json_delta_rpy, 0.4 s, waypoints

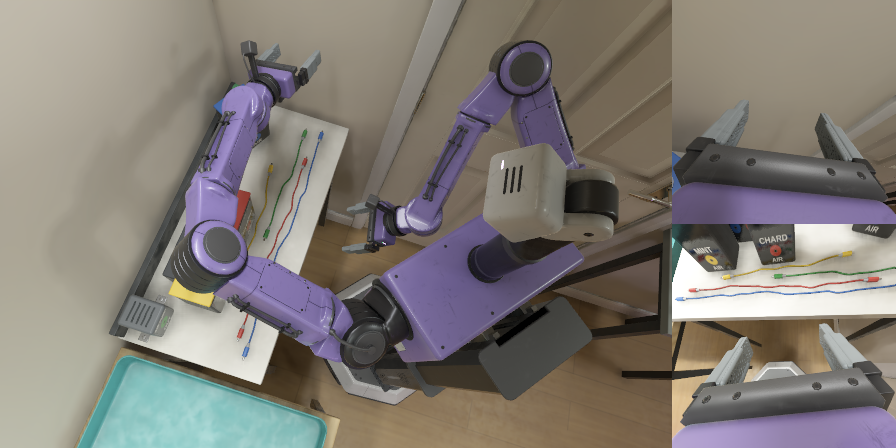R 286 88 989, 42 53 -74, 78 -63 -1, 94. L 649 39 1209, 52 -83 -22, -78 -56 29, 94. Base. Camera 70 362 1967, 24 -24 -94, -52 -85 8

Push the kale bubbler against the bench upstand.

{"right": {"position": {"x": -0.2, "y": -0.1, "z": 0.1}}, "left": {"position": {"x": 15.5, "y": 15.4, "z": -81.0}, "rotation": {"roll": 11.7, "pitch": 10.3, "yaw": 24.9}}}
